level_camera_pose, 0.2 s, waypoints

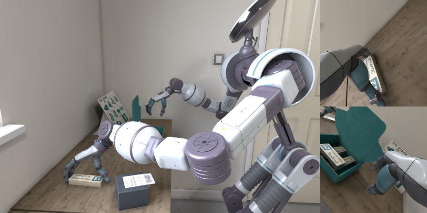R -26 408 1486, -17 99 1, -95 -16 -28, 61, tips 22 17 154, 30 99 154, 6 99 154. L -315 540 855, -2 99 -17, 99 0 -13, 119, tips 22 36 139, 30 -141 147, 6 -140 150. Base. Camera 1333, 0 24 97, 100 -1 0
R493602621483599501405484472061t500500500i500500500m500500500 L421635464498599483599500487119t500500500i500500500m500500500 B500500500

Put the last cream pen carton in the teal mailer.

R493602621483599501405484472062 Li500498498m500507503
